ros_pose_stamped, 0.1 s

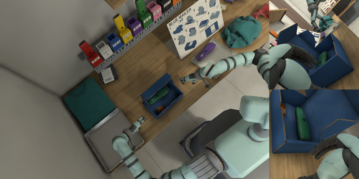R 442 -40 118, 3 0 -100, 66 75 2, 47, tips 13 9 104, 18 69 106, 4 70 106. L 409 353 120, 13 -40 -91, -28 86 -42, 53, tips 13 -6 105, 18 -72 106, 4 -72 105. Base. Camera 146 317 1268, 38 -5 -92, -56 -81 -19
right_pose: {position: {x: 0.4420, y: -0.0400, z: 0.1185}, orientation: {x: 0.355, y: 0.935, z: 0.006, w: 0.015}}
right_gripper: {position: 0.0474}
right_thumb: {thumb_x: 0.0129, thumb_y: 0.0093, thumb_z: 0.1045}
right_index: {index_x: 0.0176, index_y: 0.0686, index_z: 0.1055}
right_middle: {middle_x: 0.0036, middle_y: 0.0700, middle_z: 0.1056}
left_pose: {position: {x: 0.4094, y: 0.3529, z: 0.1199}, orientation: {x: -0.153, y: 0.964, z: -0.215, w: 0.033}}
left_gripper: {position: 0.0529}
left_thumb: {thumb_x: 0.0129, thumb_y: -0.0065, thumb_z: 0.1047}
left_index: {index_x: 0.0176, index_y: -0.0718, index_z: 0.1056}
left_middle: {middle_x: 0.0036, middle_y: -0.0720, middle_z: 0.1052}
base: {forward: 0.0000, left: 0.0000, turn_left: 0.000}

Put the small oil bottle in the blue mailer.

right_pose: {position: {x: 0.4620, y: -0.0970, z: 0.1152}, orientation: {x: 0.432, y: 0.902, z: -0.006, w: 0.004}}
right_gripper: {position: 0.0487}
right_thumb: {thumb_x: 0.0128, thumb_y: 0.0082, thumb_z: 0.1043}
right_index: {index_x: 0.0175, index_y: 0.0700, index_z: 0.1055}
right_middle: {middle_x: 0.0036, middle_y: 0.0699, middle_z: 0.1050}
left_pose: {position: {x: 0.4098, y: 0.3530, z: 0.1196}, orientation: {x: -0.153, y: 0.964, z: -0.214, w: 0.033}}
left_gripper: {position: 0.0531}
left_thumb: {thumb_x: 0.0128, thumb_y: -0.0064, thumb_z: 0.1038}
left_index: {index_x: 0.0176, index_y: -0.0717, index_z: 0.1057}
left_middle: {middle_x: 0.0037, middle_y: -0.0728, middle_z: 0.1052}
